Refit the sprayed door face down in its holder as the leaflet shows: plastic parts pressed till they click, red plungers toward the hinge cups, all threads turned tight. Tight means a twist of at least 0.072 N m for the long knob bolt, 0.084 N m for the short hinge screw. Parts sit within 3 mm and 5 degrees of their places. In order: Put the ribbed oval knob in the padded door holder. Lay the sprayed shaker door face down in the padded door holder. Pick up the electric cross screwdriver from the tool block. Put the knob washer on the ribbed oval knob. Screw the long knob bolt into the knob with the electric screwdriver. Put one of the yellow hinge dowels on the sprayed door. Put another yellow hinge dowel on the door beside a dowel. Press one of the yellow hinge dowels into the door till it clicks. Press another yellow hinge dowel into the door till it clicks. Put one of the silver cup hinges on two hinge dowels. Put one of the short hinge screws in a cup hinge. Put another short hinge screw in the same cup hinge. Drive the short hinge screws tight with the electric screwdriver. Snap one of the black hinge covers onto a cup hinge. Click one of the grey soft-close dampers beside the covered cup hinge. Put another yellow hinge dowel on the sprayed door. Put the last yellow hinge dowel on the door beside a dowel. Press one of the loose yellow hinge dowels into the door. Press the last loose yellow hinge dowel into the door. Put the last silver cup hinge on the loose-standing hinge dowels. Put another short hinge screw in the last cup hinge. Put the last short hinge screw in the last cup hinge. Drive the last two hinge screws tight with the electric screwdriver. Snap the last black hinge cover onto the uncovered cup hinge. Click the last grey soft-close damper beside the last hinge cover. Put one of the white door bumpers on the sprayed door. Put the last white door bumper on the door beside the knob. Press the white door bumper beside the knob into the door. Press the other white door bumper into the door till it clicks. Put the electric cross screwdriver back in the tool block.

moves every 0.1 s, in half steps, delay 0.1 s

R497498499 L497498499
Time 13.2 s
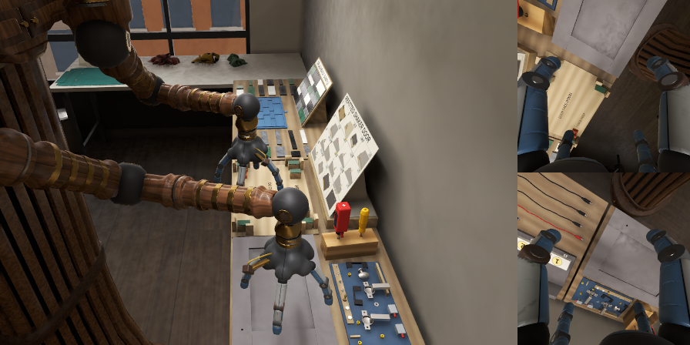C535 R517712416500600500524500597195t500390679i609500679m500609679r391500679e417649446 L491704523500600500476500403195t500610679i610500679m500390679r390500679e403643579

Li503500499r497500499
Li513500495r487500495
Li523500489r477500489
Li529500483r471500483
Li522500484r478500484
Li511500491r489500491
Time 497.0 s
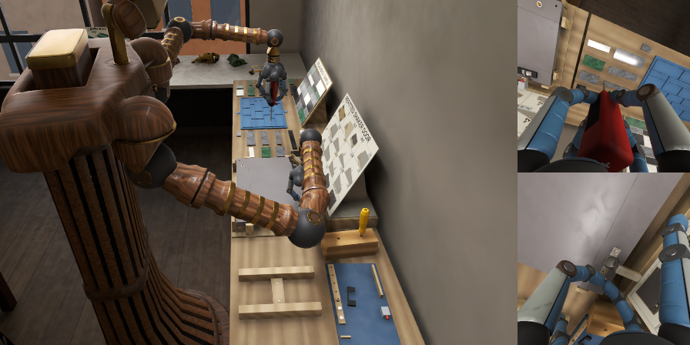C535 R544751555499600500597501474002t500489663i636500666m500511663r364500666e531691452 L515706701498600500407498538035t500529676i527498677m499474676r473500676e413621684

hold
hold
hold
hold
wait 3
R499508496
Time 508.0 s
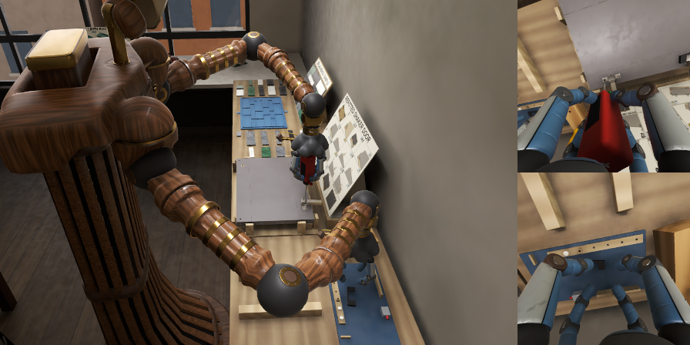C535 R575754468500600500582500557055t500461679i537500679m500537678r463500679e511672385 L545717554499600500446499584035t500529676i527498677m499474676r473500676e493624642

R504512492500498500500t500504500i495500500m500496500r505500500
R501512497t500504500i495500500m500496500r505500500
R498510501t500504500i495500500m500496500r505500500
R499510503t500504500i495500500m500496500r505500500
R499508503t500504500i495500500m500496500r505500500
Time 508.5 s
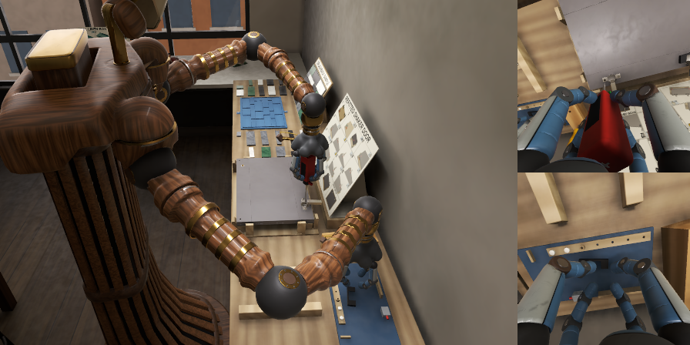C535 R576757465500600500581500559043t500468679i530500679m500531679r470500679e510674385 L545717554499600500446499584035t500529676i527498677m499474676r473500676e493624642

R497506503t500504500i494500500m500496500r506500500
R496504501t500504500i494500500m500496500r506500500
Rt500504500i494500499m500495500r506500499
Rt500504500i494500499m500495500r506500499
Rt500504500i495500500m500495500r505500500
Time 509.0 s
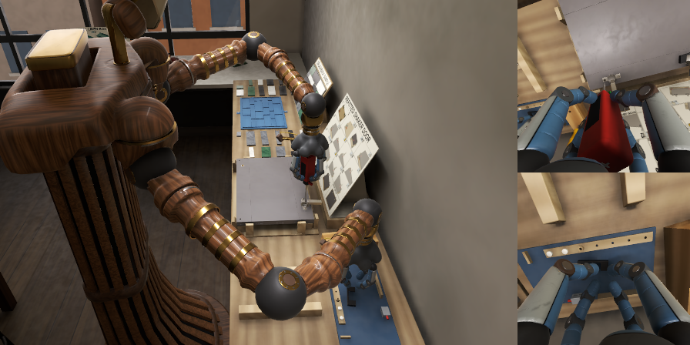C535 R576759466500600500581500559030t500475679i521500679m500525679r479500679e510675385 L545717554499600500446499584035t500529676i527498677m499474676r473500676e493624642

Rt500504500i496500500m500495500r505500500
Rt500505500i495500500m500495500r505500500
Rt500505500i495500500m500495500r505500500
Rt500505500i495500500m500495500r505500500
Rt500505500i494500500m500495500r506500500
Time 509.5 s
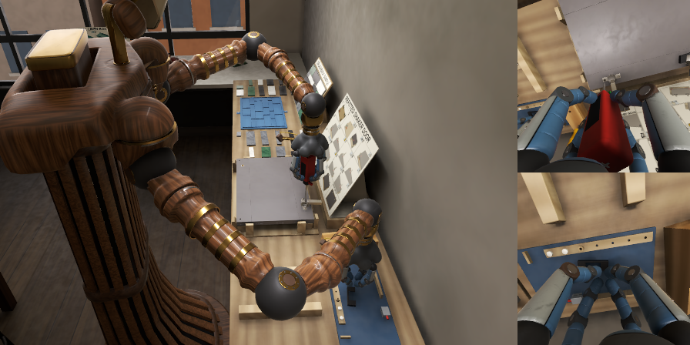C535 R576759466500600500581500559016t500482679i514500679m500517679r486500679e510675385 L545717554499600500446499584035t500529676i527498677m499474676r473500676e493624642

Rt500505500i494500500m500494500r506500500
Rt500505500i494500499m500494499r505500499
Rt500506500i495500499m500493499
Rt500507499m500492498
Rt500504498i495500497m500494497r505500497
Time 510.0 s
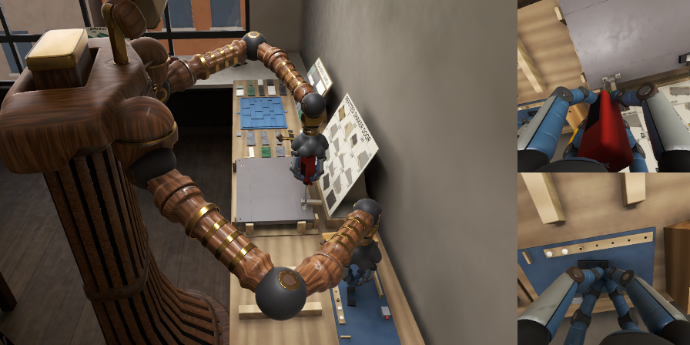C535 R576759466500600500581500559007t500487680i510500681m500513681r490500681e510675385 L545717554499600500446499584035t500529676i527498677m499474676r473500676e493624642

Rt500507496i491500495m500490495r509500496
R497498503 L498496505
R496498506m500490495r509500496 L496498508
hold
hold
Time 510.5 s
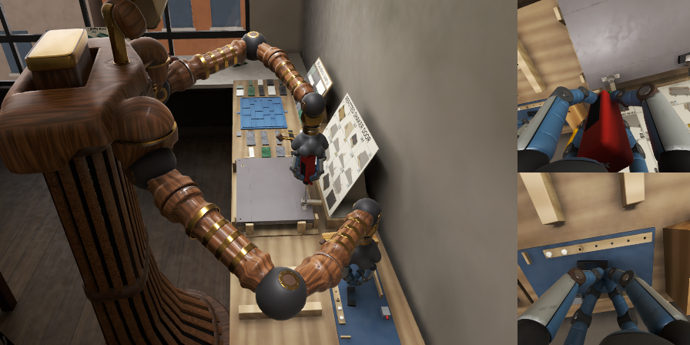C535 R576759466500600500581500559005t500488680i510500681m500513681r491500681e510675385 L544717555499600500446499584035t500529676i527498677m499474676r473500676e492625642

Lt499481489m501536474
Rt500506497m501491495 Lt499481489
L498500501t499481489
Ri492499496 L498516501t499481489
Rr507500495 L498528501t499481489
Ri492499495m500491495 L498526501t499481489
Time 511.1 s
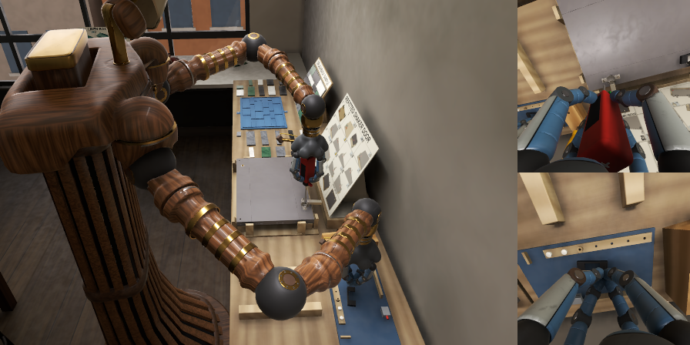C535 R576759466500600500581500559005t500488680i510500681m500513681r491500681e510675385 L544720555499600500446499584035t500529676i528498677m499474676r473500676e493626642

L498516501t499481489
Rt500505496r507501496 L498510501t499481489
L496508501
Rt500505497m501492495r507500496 L497508503
Ri493500496 L497512503t499481490m500536475
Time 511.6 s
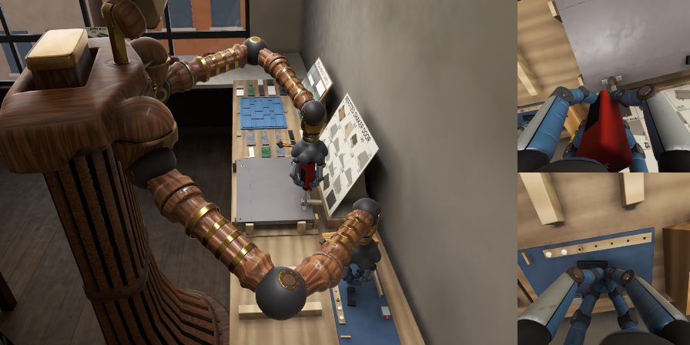C535 R576759466500600500581500559005t500487680i510500680m500512681r490500680e510675385 L545724554499600500446499584035t500529676i528498676m499474676r473500676e493629642

hold
Rt500505497m501492496 L499512503
hold
L497512503e504504494
Ri493499496m500492496 L497514503
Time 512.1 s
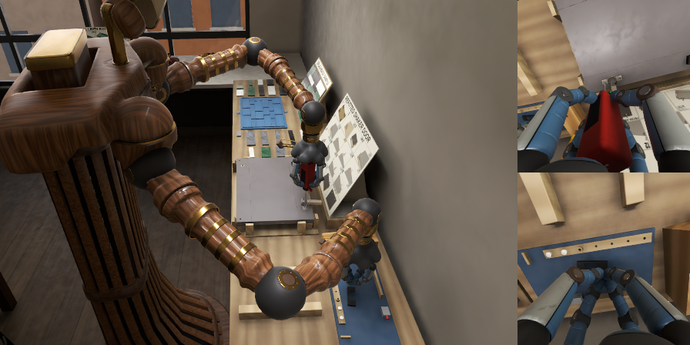C535 R576759466500600500581500559006t500487679i510500680m500513680r491500680e510675386 L545724554499600500446499584035t500529676i527498676m499474676r473500676e494630642

hold
Rm500493496 Lt500479488i467502479m501533479r533500479
Rr506500497
Rt500504497i494499496m501493496
L497512503
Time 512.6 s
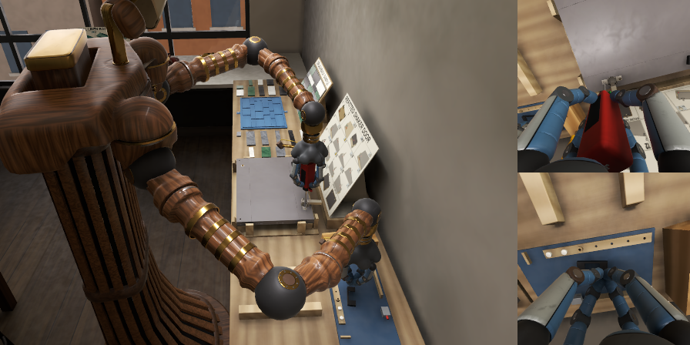C535 R576759466500600500581500559006t500487679i510500680m500513680r491500680e510675386 L545725554499600501446499584035t500529676i527498676m499475676r473501676e494629641

hold
Ri494500497
hold
Rt500500499i499500499m501498499r501500499
Rt500502499m501497499
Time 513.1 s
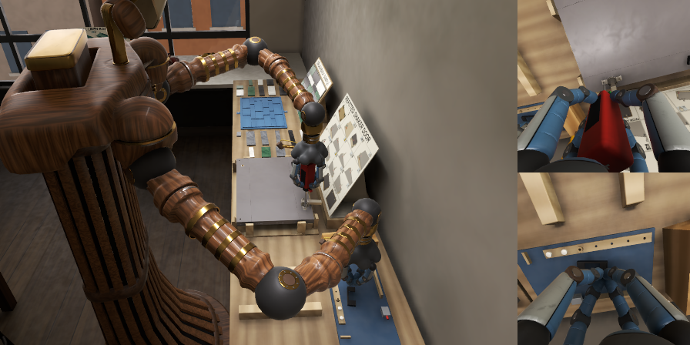C535 R576759466500600500581500559006t500487679i510500680m501513680r491500680e510675386 L545725554499600501446499584035t500529676i527498676m499475676r473501676e494629641

Rr501500499 L497510503
Rt500502499i498500499
Rt500503499
Rm501496498
Ri501500499m501499498
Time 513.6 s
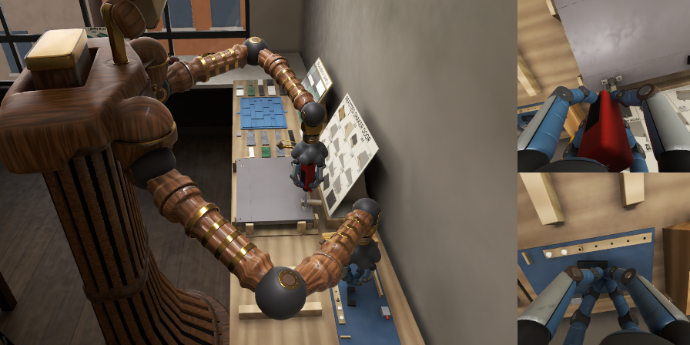C535 R576759466500600500581500559007t500486679i511500680m501513681r490500680e510675386 L545726554499600500446499584035t500529676i527498676m499475676r473501676e494630641

Rt500503499
Rm500500498r499499499
Rt500503499i501500500m500501499
Rt500503499i502500500 L496508501
Rt500503499m501502500r498499500
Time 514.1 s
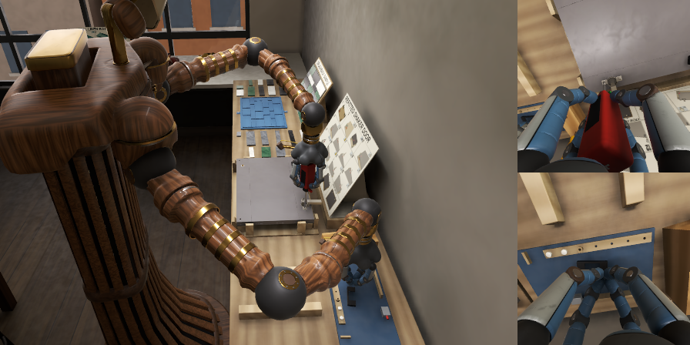C535 R576759466500600500581500559007t500488679i513500679m501515679r489500679e510675386 L545726554499600500446499584035t500529676i527498676m499475676r473501676e494630641

Rt500503499i501499500m500502500 L497508503
Rt500501498i497499498m500498498r502498498
Ri496499497m499495497r504498497 L497508503
Rt500501498i496499498 Lr534497479
Rm500497499 Li470505481m507533479r535494478
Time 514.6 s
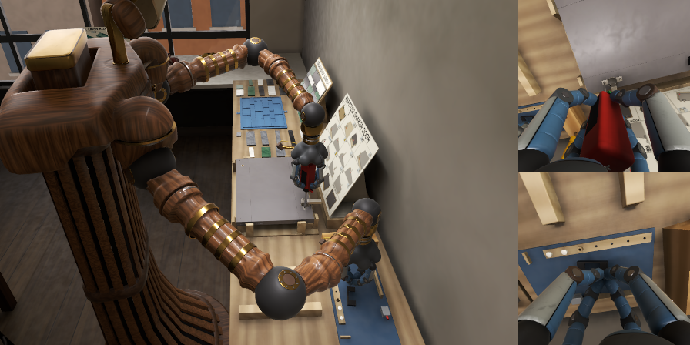C535 R576759466500600500581500559006t500488678i513500678m501513677r489500678e510675386 L545726554499600501445499583035t500529676i525494675m493475676r471505676e494630641

Rt500502499 Li472508482m511533479r536491478
L498508505
hold
Li472509482m512533478r536490477
L497510503
Lt499479488i472510482r536489477
hold
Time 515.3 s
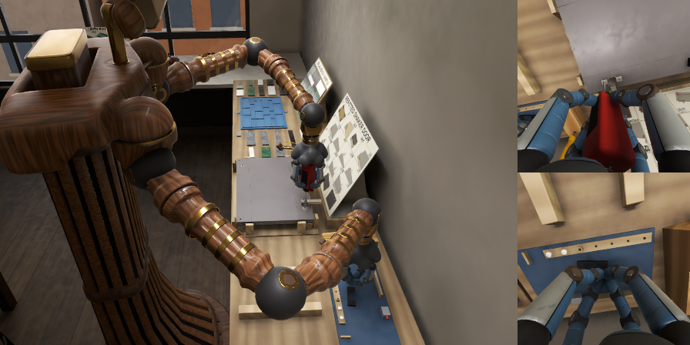C535 R576759466500600500581500559006t500488678i512499678m501513677r489500678e510675386 L545726554500600501444499583035t500529676i524494675m493475676r470504676e494630641

Lt499479488i473511482m513533478r536488477
hold
Lt499479488i473512483m514533478r536487477
hold
hold
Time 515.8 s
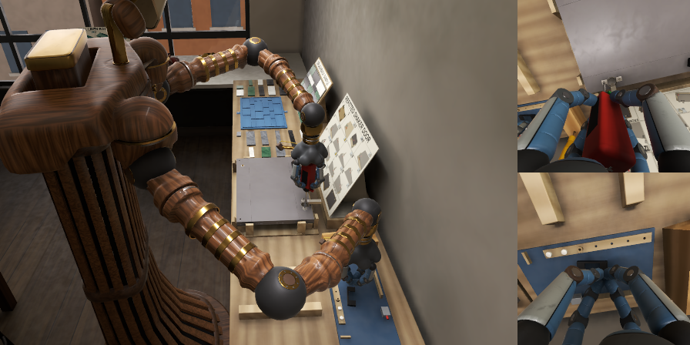C535 R576759466500600500581500559006t500488678i512499678m501513677r489500678e510675386 L545726555500600501444499583035t500529676i524495675m494474676r470504676e494630642

Lt499479488i473513482m515533478r537486476
Lt499479488r537485476
Lt499479488i472514483m515533478
Lt498479488
L494512502t498479488i472514482m515533478r536485476
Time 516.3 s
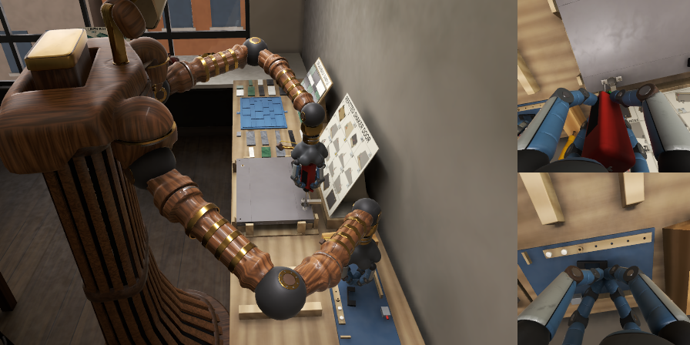C535 R576759466500600500581500559006t500488678i512499678m501513677r489500678e510675386 L545726555500600501443499582035t500529676i525496675m495474676r471503676e494630642

Lt498479488
Lt498479488i472514482m515533478r536484476
Lt498479488i472515482
L496512501500506500500t498479488m515533478
Rt500503499 Lt498479488r537484475
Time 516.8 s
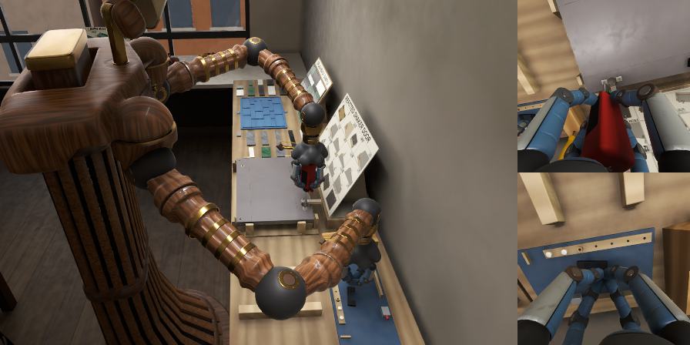C535 R576759466500600500581500559006t500488678i512499678m501513677r489500678e510675386 L545726555500600501443499582035t500529676i525496676m496474676r471502676e494630642

Lt498479488m515533478
L494512502t498479488
Lt498479488
Lt498479488i471515482
L494510502500506500500t498479488r536484475
L494502502500502500500t498479488
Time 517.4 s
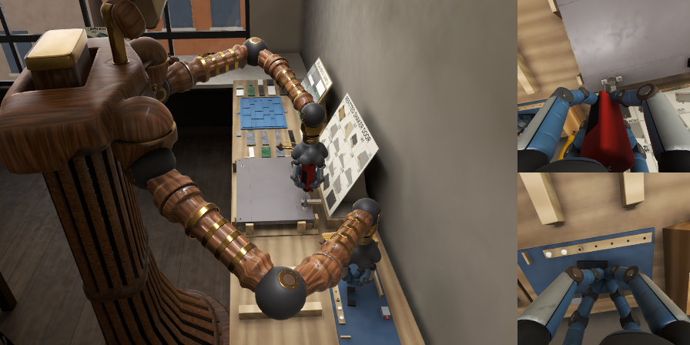C535 R576759466500600500581500559005t500488678i512499678m501513677r489500678e510675386 L545726555500600501443499582035t500529676i526497676m497474676r472502676e494630642

L494494502500494500500t498479488
L496494501500484500500t498479488m514533477r536484475
L494496502500480500500t498485492i477509487m508525485r527489484
L494496502500484500500t500495498i492502497m501508497r507498497e501496497
L494496500499490498500t500501500i498498500m496500500r498503501
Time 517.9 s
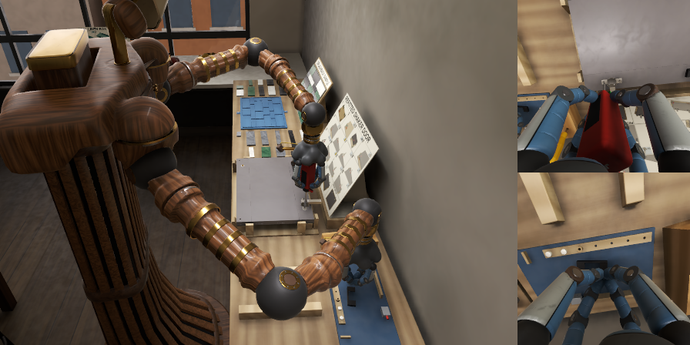C535 R576759466500600500581500559005t500488678i512499678m501513677r489500678e510675385 L545726555499600500432499573035t500529676i529500677m502474676r474498676e494630642

L498498501501496497500t500501500i499497499m496499500r497503501
L499498503502498499500t500501500i499498499m497499500r497501500
L499500503500498500500t500502499i501499499m499498499r498500499
L499500503500498500500t500499500i496502498m501505498r505499498
L496498501500498500500t500488495i480502491m501520491r520499491
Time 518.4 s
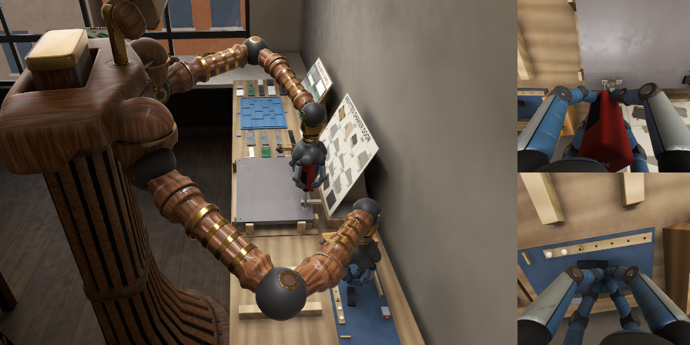C535 R576759466500600500581500559005t500488678i512499678m501513677r489500678e510675385 L545726555500600500427499569041t500532676i530498677m499471677r469501677e494629642

L496498501500496500500t500478489i467502481m501533481r533499481
L496494501t500477488i465500479m501533479r535499479
L498492501500496500500t500477487
L498492501500492500500
L498494501500490500500i466500478m500532479r533500479
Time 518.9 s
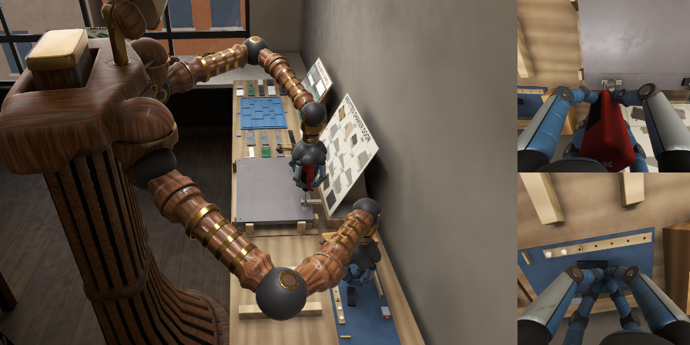C535 R576759466500600500581500559005t500488678i512499678m501513677r489500678e510675385 L545725555499600501425499566035t500530676i527499676m499475676r472501676e494629642

L497494503499488498500
L497494503499488498500
L497496503500488500500
L498496501500488500500
L498496501500488500500
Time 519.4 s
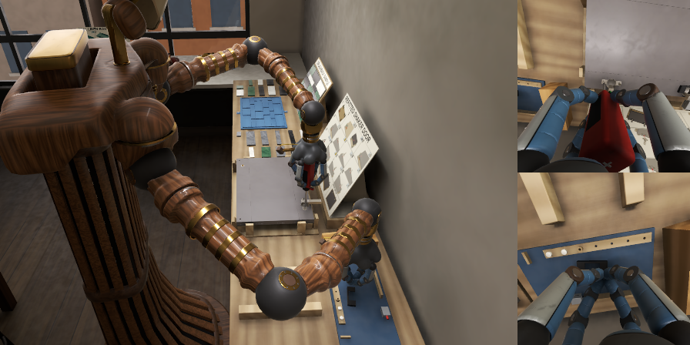C535 R576759466500600500581500559005t500488678i512499678m501513677r489500678e510675385 L545725555500600500418499558035t500530676i527499676m499475676r472501676e493629642

L496496501500488500500
L496496501500490500500e501494497
L496494501500490500500
hold
hold
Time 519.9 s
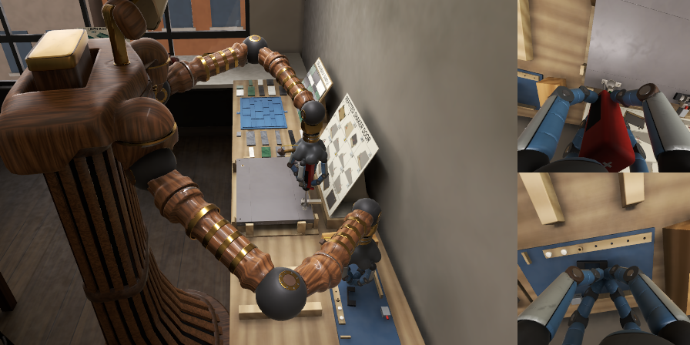C535 R576759466500600500581500559005t500488678i512499678m501513677r489500678e510675385 L545724555499600501413499549035t500530676i527499676m499475676r472501676e493628641

L499498503
hold
hold
L496496501
hold
L496482501
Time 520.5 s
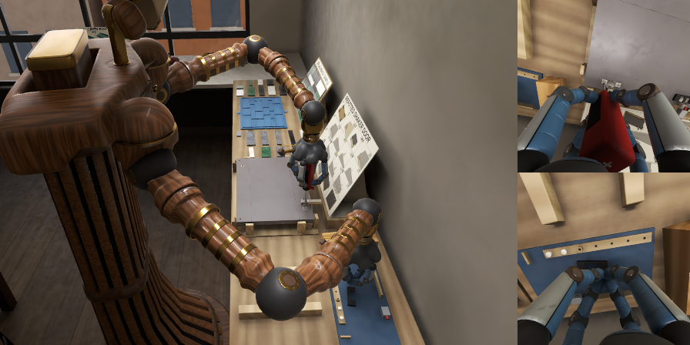C535 R576759466500600500581500559005t500488678i512499678m501513677r489500678e510675385 L545724555499600501412499548035t500530676i527499676m499475676r472501676e493628641

L497464503
L498462511500510500500
L495472521500520500500
L495484529500526500500
L496490531500530500500e488500515
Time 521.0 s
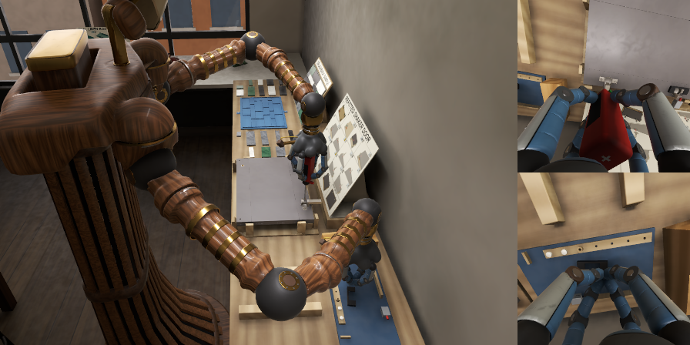C535 R576759466500600501581500559005t500488678i512499678m501513677r489500678e510675385 L545718558500600501418499557035t500530676i527499676m499475676r472501676e491625644

L495492534501532502500e485496518
L494490532501532502500e485498518
L495492529501528502500e488502515
L495494523502522499500e493502509
L496498518502516499500e496504506
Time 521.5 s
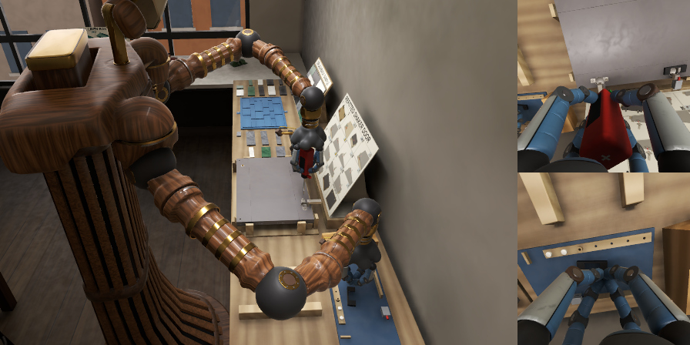C535 R576759466500600500581500559005t500488678i512499678m501513677r489500678e510675385 L544716566499600501437498577035t500530676i527499676m499475676r472501676e487624649

L498500511500510500500e499506503
L498500505
hold
L496498501i466500478m500531480
hold
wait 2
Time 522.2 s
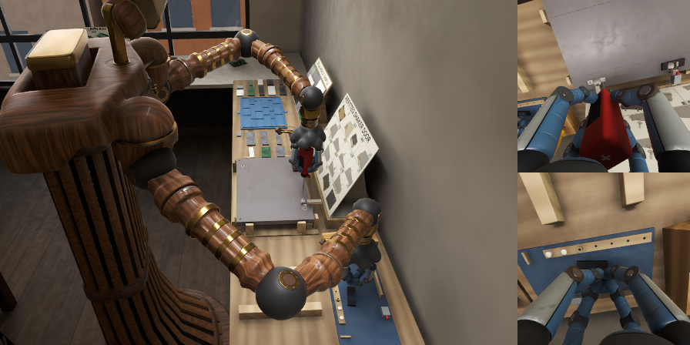C535 R576759466500600500581500559005t500488678i512499678m501513677r489500678e510675385 L544717568499600501442498581035t500530676i527499676m499475676r472501676e485624650

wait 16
L500512500i466501478m501531481
L504528499
L504530499
L502520499
L497512499
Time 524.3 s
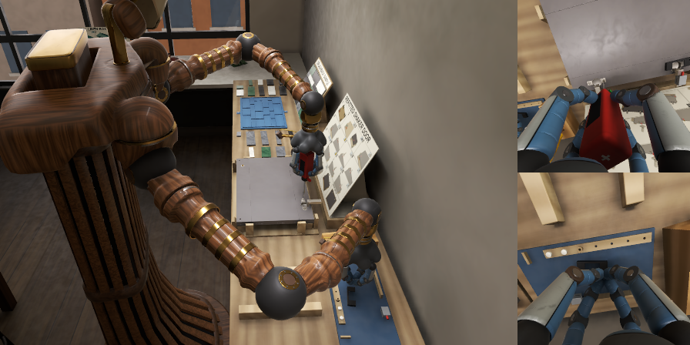C535 R576759466500600500581500559005t500488678i512499678m501513677r489500678e510675385 L545722567499600501442498581035t500530676i527499676m499475676r472501676e487628650

L496514501
L497520503e505512496
L497522503e505512496
Rt500502498 L497524503t500478488i467502479m502533479e505514496
hold
